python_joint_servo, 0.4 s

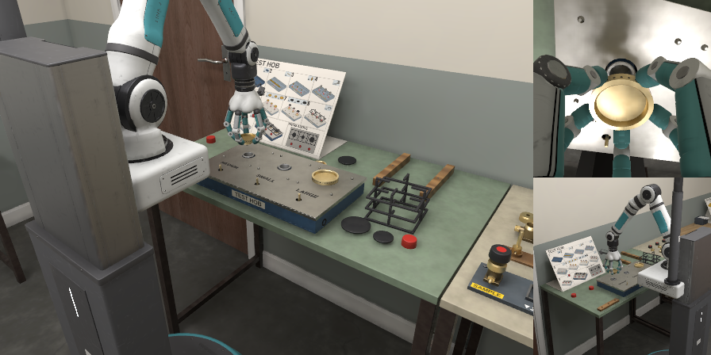R joints -10 21 123 -1 37 142, 486 72 123, -1 -1 -100, -67 -74 1, 53, tips 0 -35 146, 32 -11 146, 20 28 146, -21 28 145, -34 -11 147. Torso joints 695. Base. Camera -418 -760 632, 68 57 -47, 63 -77 -3
arm.servo_j([-0.169, 0.363, 2.143, -0.010, 0.642, 2.483])
arm.gripper.move(0.053)
arm.move_thumb(0.000, -0.035, 0.146)
arm.move_index(0.032, -0.011, 0.146)
arm.move_middle(0.020, 0.028, 0.146)
arm.move_ring(-0.021, 0.028, 0.145)
arm.move_little(-0.034, -0.011, 0.147)
torso.move(0.695)
base.move(0.000, 0.000, 0.000)

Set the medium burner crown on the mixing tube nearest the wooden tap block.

arm.servo_j([-0.167, 0.440, 2.141, -0.004, 0.561, 2.477])
arm.gripper.move(0.039)
arm.move_thumb(0.000, -0.020, 0.140)
arm.move_index(0.012, -0.005, 0.137)
arm.move_middle(0.007, 0.010, 0.137)
arm.move_ring(-0.011, 0.011, 0.137)
arm.move_little(-0.010, -0.006, 0.136)
